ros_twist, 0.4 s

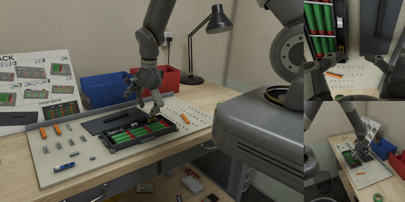R 550 14 63, 7 -1 -100, 99 -11 7, 56, tips 0 -41 166, 30 123 158, 0 38 166, -30 124 157. Base. Camera -79 515 436, 71 -59 -39, -64 -77 1

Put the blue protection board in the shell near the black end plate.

twist: {linear: {x: -0.035, y: 0.156, z: 0.043}, angular: {x: 0.00, y: 0.02, z: 1.27}}
gripper: {position: 0.030}
thumb: {thumb_x: 0.000, thumb_y: 0.011, thumb_z: -0.008}
index: {index_x: 0.000, index_y: 0.000, index_z: 0.000}
middle: {middle_x: 0.000, middle_y: -0.024, middle_z: -0.003}
ring: {ring_x: 0.000, ring_y: 0.000, ring_z: 0.000}
cmd_vel: {linear: {x: 0.000, y: 0.000}, angular: {z: 0.000}}
